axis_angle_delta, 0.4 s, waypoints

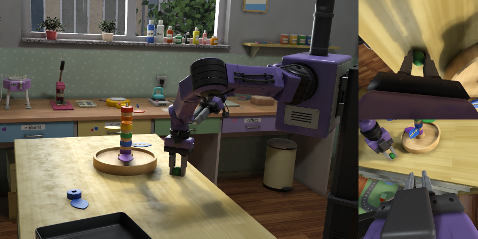R 488 10 142, 29 76 -57, 93 -36 0, 20. L 423 264 12, 0 0 -100, 97 23 0, 29. Camera -253 1569 543, 45 -86 -23, -88 -47 6

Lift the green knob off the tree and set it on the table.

right position: 0.1 0.0 -0.1; rotation: -0.36 0.93 -0.03 0.1
left position: -0.1 0.1 -0.3; rotation: 0.11 0.96 -0.25 0.1; gripper: 6.0
